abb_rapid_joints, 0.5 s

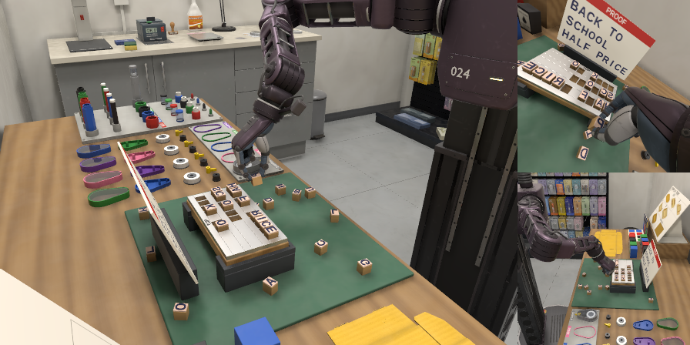R joints 85 77 -113 128 38 -59 95, 404 -272 106, -7 18 -98, 92 -37 -13, 8, tips 13 25 105, 13 52 106, 5 38 53, -8 35 47, -18 35 43. Torso joints 746. Base. Camera 867 297 491, -57 -68 -46, -77 64 0
MoveAbsJ [84.6,77.4,-113.4,128.1,38.3,-58.5,94.5], vmax, fine, tool0;
g_MoveTo 7.7;
Set_thumb [12.7,24.9,104.6];
Set_index [13.2,52.2,105.8];
Set_middle [5.5,38.2,52.6];
Set_ring [-8.2,35.1,47.2];
Set_little [-18.4,35.0,43.0];
Set_torso [745.5];
Set_base [0.0,0.0,0.0];

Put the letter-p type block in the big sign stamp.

MoveAbsJ [86.6,64.4,-109.3,114.3,57.0,-50.0,81.9], vmax, fine, tool0;
g_MoveTo 0.0;
Set_thumb [14.0,40.2,99.8];
Set_index [15.5,36.9,100.7];
Set_middle [5.4,37.8,52.8];
Set_ring [-8.3,34.9,47.3];
Set_little [-18.1,35.1,42.8];
Set_base [-0.1,-0.1,0.0];
